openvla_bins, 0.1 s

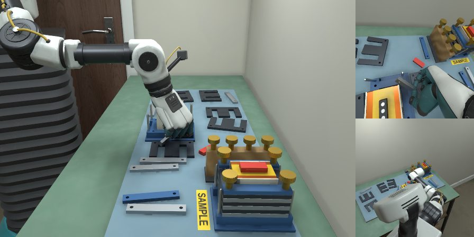R -7 39 773, -13 63 77, 72 60 -36, 0, tips 17 36 106, 20 54 108, 7 44 63, -10 42 56, -22 41 51. Base. Camera 398, -1 -91 -41

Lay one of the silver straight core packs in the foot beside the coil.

127 120 125 128 128 128 0 128 128 128 128 128 128 128 128 128 128 128 128 128 128 128 128 128 128
